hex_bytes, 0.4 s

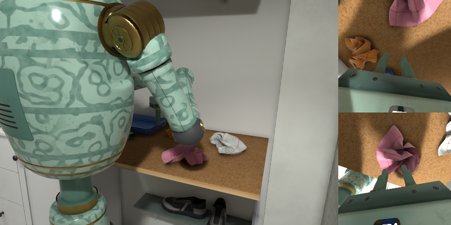R 49 322 946, -1 100 1, 97 0 23, 38. L -25 324 1096, 3 100 7, -84 6 -55, 35. Base. Camera 440, 0 25 97, 100 -1 0

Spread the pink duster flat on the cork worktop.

70A74386580A819959A768E27A48458437D4B01B8E800800800
